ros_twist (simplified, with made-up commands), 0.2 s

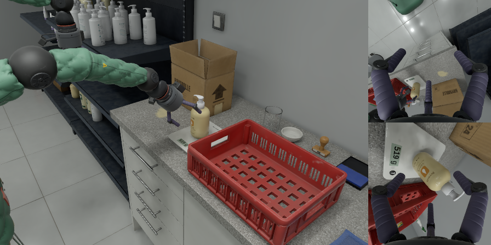R 828 -197 143, 68 -2 -74, 39 86 34, 102. L 536 129 284, 0 0 -100, 0 100 0, 102. Camera 241 -963 697, 51 68 -52, 80 -59 0

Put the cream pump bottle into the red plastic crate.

right_twist: {linear: {x: 0.077, y: -0.002, z: -0.081}, angular: {x: 0.00, y: 0.00, z: 0.00}}
right_gripper: {position: 0.102}
left_twist: {linear: {x: -0.002, y: 0.000, z: 0.001}, angular: {x: 0.00, y: 0.00, z: 0.00}}
left_gripper: {position: 0.102}
